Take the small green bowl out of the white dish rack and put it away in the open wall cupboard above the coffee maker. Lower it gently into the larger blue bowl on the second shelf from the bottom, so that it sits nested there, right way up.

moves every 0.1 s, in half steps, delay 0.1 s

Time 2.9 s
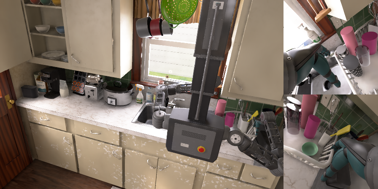C527 R738744595500600500534500594096t515488623i521606624m504606625r487607622e724739493 L647719654500600500466500406096t515512623i521394624m504394625r487393622e549690645

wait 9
B500502496
B500506487
B500512476
B500519465
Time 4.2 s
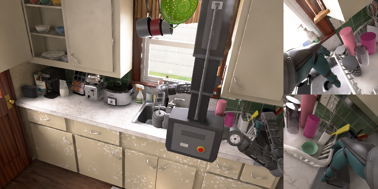C527 R738744592500600500536500593096t515488623i521606624m504606625r487607622e722739492 L648719653500600500464500407096t515512623i521394624m504394625r487393622e550690646

B499525454
B498530444
B497534435
B495538428
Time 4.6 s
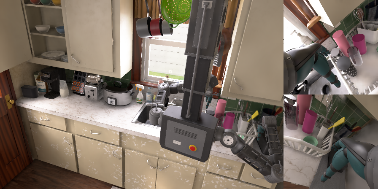C527 R734744576500600500548500588096t515488623i521606624m504606625r487607622e708739480 L653719648500600500452500412096t515512623i521394624m504394625r487393622e555690653

B492542423
B490544419
B487545415
B484545413
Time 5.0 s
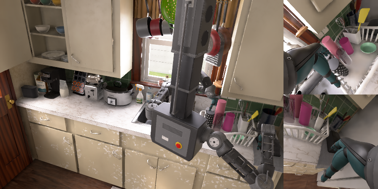C527 R722744548500600500566500575096t515488623i521606624m504606625r487607622e677739461 L659719636500600500434500425096t515512623i521394624m504394625r487393622e564690663

B481544414
B479542416
B478538420
B477534424
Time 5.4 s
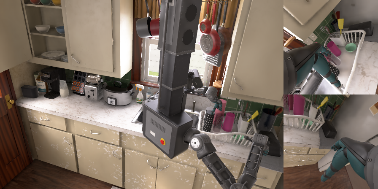C527 R700744518500600500582500558096t515488623i521606624m504606625r487607622e636739444 L660719618500600500418500443096t515512623i521394624m504394625r487393622e575690667

B478529431
B479525438
B482520447
B484516457
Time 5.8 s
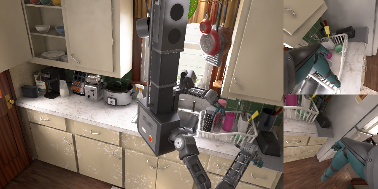C527 R678744495500600500591500541096t515488623i521606624m504606625r487607622e599739435 L657719601500600500409500459096t515512623i521394624m504394625r487393622e583690665

B488511468
B492507479
B497503490
hold
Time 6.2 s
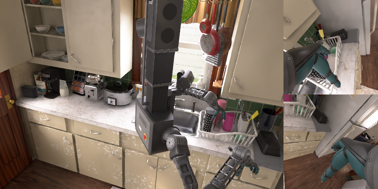C527 R666744485500600500594500533096t515488623i521606624m504606625r487607622e580739432 L655719592500600500406500467096t515512623i521394624m504394625r487393622e586690663

hold
hold
hold
hold
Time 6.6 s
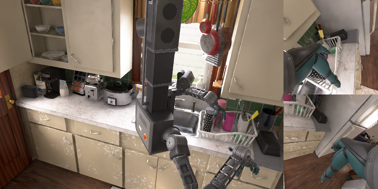C527 R667744485500600500594500533096t515488623i521606624m504606625r487607622e579739431 L655719592500600500406500467096t515512623i521394624m504394625r487393622e587690662

hold
hold
hold
hold
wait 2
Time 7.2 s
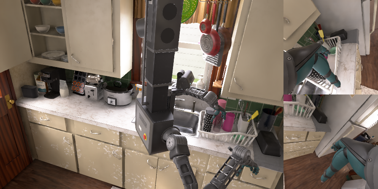C527 R667744485500600500594500533096t515488623i521606624m504606625r487607622e579739431 L655719592500600500406500467096t515512623i521394624m504394625r487393622e587690662

hold
hold
hold
L517512507501502498500t500497501i500503501m500504500r500504500
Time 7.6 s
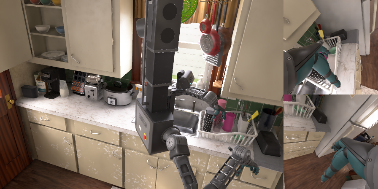C527 R667744485500600500594500533096t515488623i521606624m504606625r487607622e579739431 L655719592500600500406500467096t515512623i521394624m504394625r487393622e587690662

L534526516t500489501i500512501m500512500r500512500
L554540526501506496500t500488501m500512500r500512500
L567544533501508493500t500487500i500512500m500512500r500512500
L579546538502510491500t500489500i500510500m500512500r500512500
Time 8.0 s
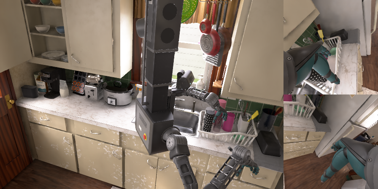C527 R667744485500600500594500533096t515488623i521606624m504606625r487607622e579739431 L661723595501600501405501469083t515503625i521405626m504404625r488403622e587693663

L583548539502512491500t500488500i500512500m500512500r500512500e503526500
L585550540502514491500t500488500i500511500m500512500r500512500e504526498
L585552543502514489500t500494500i500501500m500501500r500504500e505528497
L585552540502512489500t501481498i500508499m500504499r500504500
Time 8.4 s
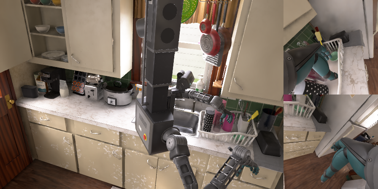C527 R667744485500600500594500533096t515488623i521606624m504606625r487607622e579739431 L677733603506600502403507477056t515489624i521418626m504418625r488417622e588698663

L582558540502512489500t500499500i500502500m500501500r500502500
L579562538502512489500t501485498i500512499m500508499
L575568536501512490500t499506500i500499500m500502500
L564570530499508492500t499505500i500499500m500501500
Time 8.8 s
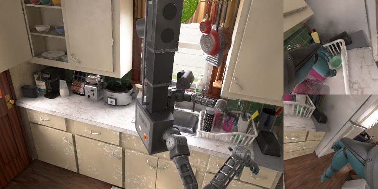C527 R667744485500600500594500533096t515488623i521606624m504606625r487607622e579739431 L694744611513599503402513485042t516479624i521424625m504421625r488421622e590705660

L554566524500506494500e510530474
L539558516e508522475
L528544511
L513528506
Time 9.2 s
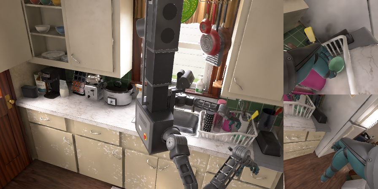C527 R667744485500600499594500533096t515488623i521606624m504606625r487607622e579739432 L706757616517599502402517490046t515484624i521423625m504422625r488421622e592711655

L506510502
hold
hold
hold
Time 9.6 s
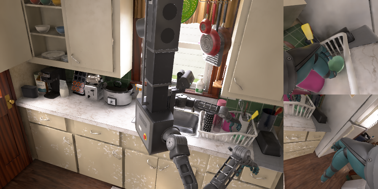C527 R667744485500600500594500533096t515488623i521606624m504606625r487607622e579739432 L708761617517599502402517490046t515484624i521423625m504422625r488421622e593713653

hold
hold
hold
hold
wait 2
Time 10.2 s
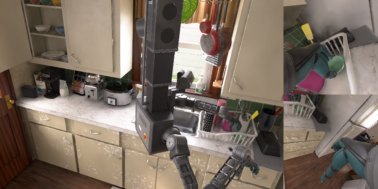C527 R667744485500600500594500533096t515488623i521606624m504606625r487607622e579739432 L708761617517599502402517490046t515484624i521423625m504422625r488421622e593713653

hold
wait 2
L503512497t500497500i500503500m500503500r500504500
L505524497498500499500t501495500m500501500
L507542495t502482497i500510498m500505499
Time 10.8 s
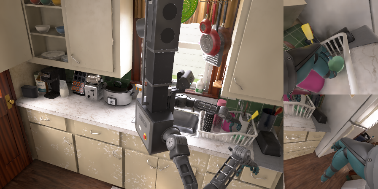C527 R667744485500600500594500533096t515488623i521606624m504606625r487607622e579739432 L708761617517599502402517490046t515484624i521423625m504423625r488422622e593714653

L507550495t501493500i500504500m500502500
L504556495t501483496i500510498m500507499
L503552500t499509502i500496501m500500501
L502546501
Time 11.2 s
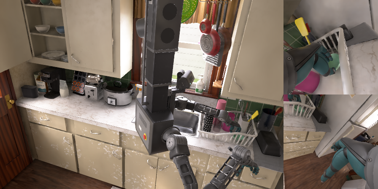C527 R667744485500600500594500533096t515488623i521606624m504606625r487607622e579739432 L709771616517598501402517490027t516471623i521431625m504427625r488425622e593718650

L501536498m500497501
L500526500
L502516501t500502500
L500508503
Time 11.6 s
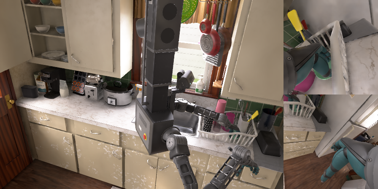C527 R667744485500600499594500533096t515488623i521606624m504606625r487607622e579739432 L709778616517598501402518490039t515480625i521427625m504426625r488425622e593722648

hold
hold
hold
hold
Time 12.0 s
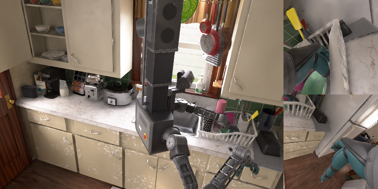C527 R667744485500600500594500533096t515488623i521606624m504606625r487607622e579739432 L709779616518598501402518490039t515481625i521427625m504426625r488425622e593723648

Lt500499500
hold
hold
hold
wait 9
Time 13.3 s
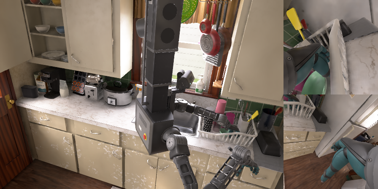C527 R667744485500600500594500533096t515488623i521606624m504606625r487607622e579739432 L709779616518598501402518490039t515480624i521427625m504426625r488425622e593723648

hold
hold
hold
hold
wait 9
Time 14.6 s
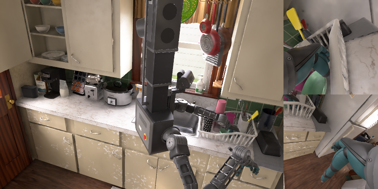C527 R667744485500600500594500533096t515488623i521606624m504606625r487607622e579739432 L709779616518598501402518490039t515480624i521427625m504426625r488425622e593723648

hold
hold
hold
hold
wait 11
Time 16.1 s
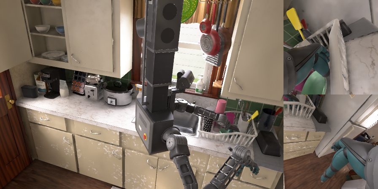C527 R667744485500600500594500533096t515488623i521606624m504606625r487607622e579739432 L709779616518598501402518490039t515480624i521427625m504426625r488425622e593723648

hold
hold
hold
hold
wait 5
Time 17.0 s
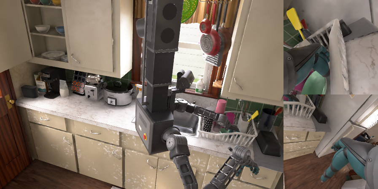C527 R667744485500600500594500533096t515488623i521606624m504606625r487607622e579739432 L709779616518598501402518490039t515480624i521427625m504426625r488425622e593723648

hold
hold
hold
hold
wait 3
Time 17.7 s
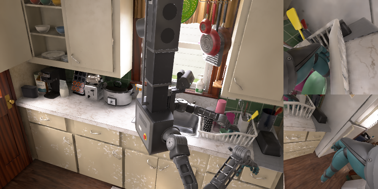C527 R667744485500600500594500533096t515488623i521606624m504606625r487607622e579739432 L709779616518598501402518490039t515480624i521427625m504426625r488425622e593723648

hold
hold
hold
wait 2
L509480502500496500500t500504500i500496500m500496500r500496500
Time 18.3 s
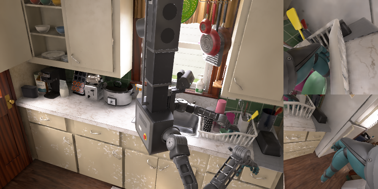C527 R667744485500600500594500533096t515488623i521606624m504606625r487607622e579739432 L709779616518598501402518490039t515480624i521427625m504426625r488425622e593723648

L513458506500492500500e507474492
L501434511500486500500r500497500e502460513
L478424518502482501500
L448426523502476501500
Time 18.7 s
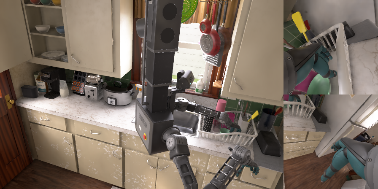C527 R667744485500600500594500533096t515488623i521606624m504606625r487607622e579739432 L711774617518598502403518486045t515483625i521423625m504423625r488422622e594718648

L425438525502476501500
L417462525500476500500
L421484526500480500500
L438510525500488503500
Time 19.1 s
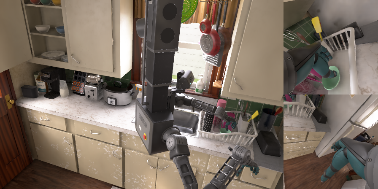C527 R667744485500600500594500533096t515488623i521606624m504606625r487607622e579739432 L698759622517598506407518469046t515484624i521423625m504422625r488422622e588713661

L457524521500494503500e475500534
L478522513e488502516
hold
hold
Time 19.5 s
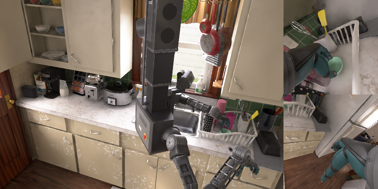C527 R667744485500600500594500533096t515488623i521606624m504606625r487607622e579739432 L688762626516598507408518464046t515484624i521423625m504422625r488422622e583713669

hold
hold
hold
hold
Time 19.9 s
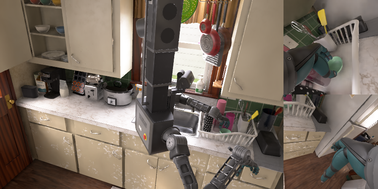C527 R667744485500600500594500533096t515488623i521606624m504606625r487607622e579739432 L688762626516598507408517464046t515484624i521423625m504422625r488422622e583713669

hold
hold
hold
hold
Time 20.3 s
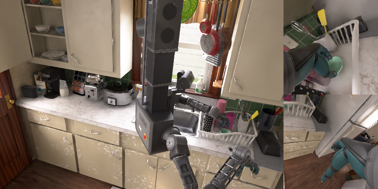C527 R667744485500600500594500533096t515488623i521606624m504606625r487607622e579739432 L688762626516599507408517464046t515484624i521423625m504422625r488422622e583713669

hold
hold
hold
hold
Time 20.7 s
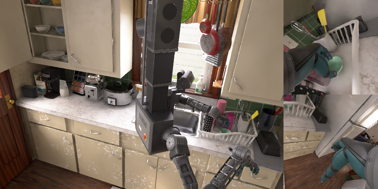C527 R667744485500600500594500533096t515488623i521606624m504606625r487607622e579739431 L688762626516598507408517464046t515484624i521423625m504422625r488422622e583713669

L500510503t500495500i500502500m500501500r500504500
L502524504t501484497i500508499m500504499
L502540507t500494499i500503500m500502500r500503500
L502548504t501484497i500509499m500506499
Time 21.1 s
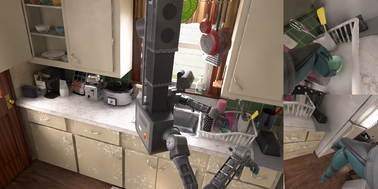C527 R667744485500600500594500533096t515488623i521606624m504606625r487607622e579739432 L688765627516598507408517464034t516475623i521427625m504424625r488425622e583714669

L500552503t499507502i500498501m500501501
L502550501t499507501
L502544501
L500534500t500505500m500499500e501508496
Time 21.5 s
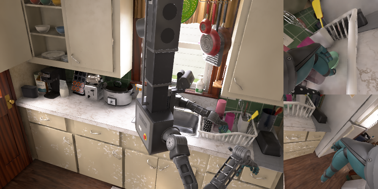C527 R667744485500600500594500533096t515488623i521606624m504606625r487607622e579739432 L688774628516599507408517464034t515476624i521428625m504427626r488425622e583719668

L498524499
L500514500
L500508500
hold
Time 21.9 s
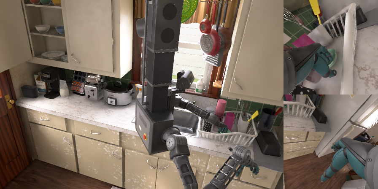C527 R667744485500600500594500533096t515488623i521606624m504606625r487607622e579739432 L688780628516599507408517464039t515480624i521426626m504426626r488425622e583721667

L500500500
hold
hold
hold
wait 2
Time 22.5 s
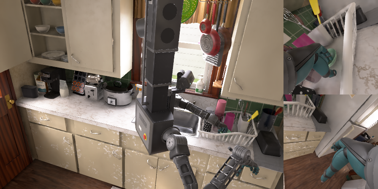C527 R667744485500600500594500533096t515488623i521606624m504606625r487607622e579739432 L688780628516598507408517464040t515480624i521426626m504426626r488425622e583721667

hold
hold
hold
hold
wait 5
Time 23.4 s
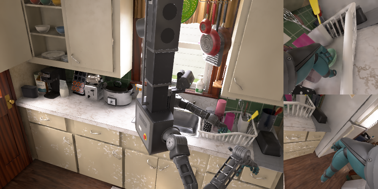C527 R667744485500600500594500533096t515488623i521606624m504606625r487607622e579739432 L688780628516598507408517464040t515480624i521426626m504426626r488425622e583721667

hold
hold
hold
hold
hold
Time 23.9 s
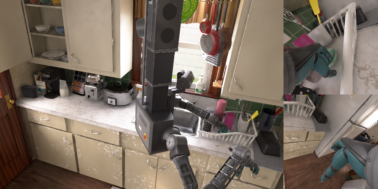C527 R667744485500600500594500533096t515488623i521606624m504606625r487607622e579739432 L688780628516598507408517464040t515480624i521426626m504426626r488425622e583721667

hold
hold
hold
hold
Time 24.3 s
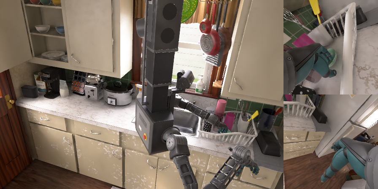C527 R667744485500600500594500533096t515488623i521606624m504606625r487607622e579739432 L688780628516598507408517464040t515480624i521426626m504426626r488425622e583721667

hold
hold
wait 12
Lt500495501i500506500m500506500r500505500
hold
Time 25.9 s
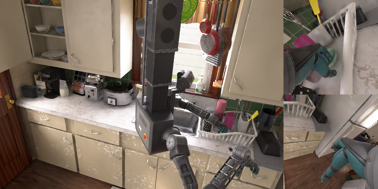C527 R667744485500600500594500533096t515488623i521606624m504606625r487607622e579739432 L688780628516598507408517464040t515480624i521426626m504426626r488425622e583721667

Lt500495500i500506500r500505500
Lt500494500i500506500m500506500r500505500
Lt500494500i500506500m500506500r500505500
Lt500495500i500506500m500506500r500505500
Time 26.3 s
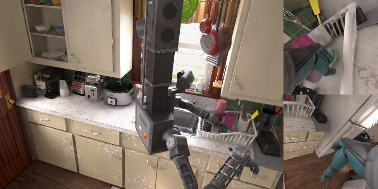C527 R667744485500600500594500533096t515488623i521606624m504606625r487607622e579739432 L688780628516598507408517464027t515475625i521433626m504432626r488431622e583721667

Lt500495500i500507500m500506500r500505500
Lt500494500i500506500m500506500r500505500
Lt500494500i500507500m500506500r500505500
Lt500494499i500507499m500506499r500505500
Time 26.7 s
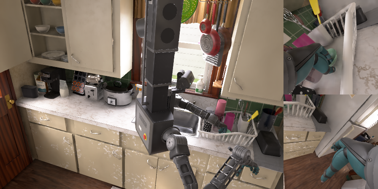C527 R667744485500600500594500533096t515488623i521606624m504606625r487607622e579739432 L688780628516598507408517464013t515468625i521441626m504440626r488438622e583721667

Lt500494499i500507499m500506499r500505500
Lt500495500m500506500r500506500
Lt500496499i500503499m500501500r500509500
Lt501487495i499507497m500501499r500503499
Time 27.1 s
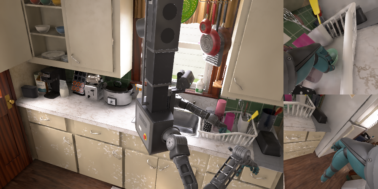C527 R667744485500600500594500533096t515488623i521606624m504606625r487607622e579739432 L688780628516598507408517464001t515464625i521447626m504447625r488443622e583721667

Lt502478490i499512494m500503497r500504498
Lt502476489i499514494r501504498
Lt502477490i499515494m500504498r501503499
hold
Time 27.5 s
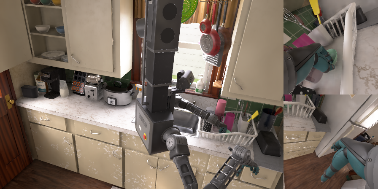C527 R667744485500600500594500533096t515488623i521606624m504606625r487607622e579739432 L688780628516598507408517464000t516461624i521447625m504449624r487446622e583721667

Li498516493r500503499
Lt500477490
hold
Li495513494m500501500r500504498
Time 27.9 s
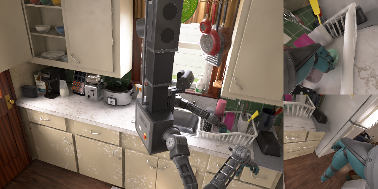C527 R667744485500600500594500533096t515488623i521606624m504606625r487607622e579739432 L689780628516598507409518464000t518463624i525449625m504451623r488446622e583721667

hold
hold
hold
hold
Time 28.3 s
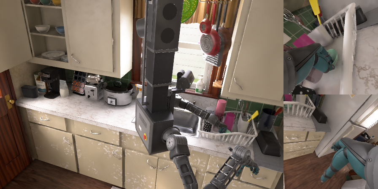C527 R667744485500600500594500533096t515488623i521606624m504606625r487607622e579739432 L688780627516598507408518464000t515462624i521449625m504450624r487446622e583721667

hold
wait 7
L500496500
L500478500
L498456499
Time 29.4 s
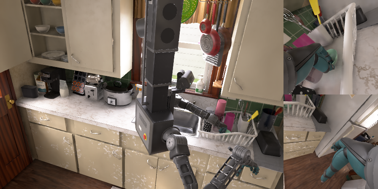C527 R667744485500600500594500533096t515488623i521606624m504606625r487607622e579739432 L688780628516598507408517464000t515462624i520449625m504450624r487446622e583721667

L497432495
L496416489500500497500
L493404483501500496500e501456508
L490404478502502494500e498454509
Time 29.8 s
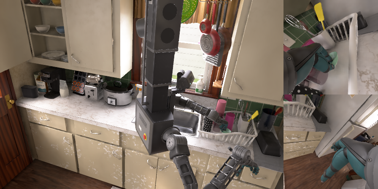C527 R667744485500600500594500533096t515488623i521606624m504606625r487607622e579739432 L688768627517598507409518464000t515461624i520448625m504450624r487446622e583716669

L486410477504506490500e495462512
L486424477504510490500e491472513
Re503504500 L485440481504510493500t500478491i499515494r501504498e492478512
L488452484502508494500e495476509
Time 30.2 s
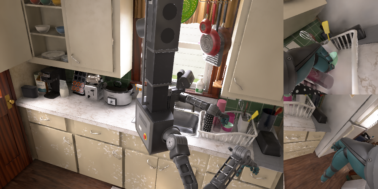C527 R667744485500600500594500533096t515488623i521606624m504606625r487607622e579739432 L686750622523597508409524468000t515461624i520448625m504450624r487446622e582709671

L492478491501506496500i500516493m501503498e495492506
hold
hold
hold
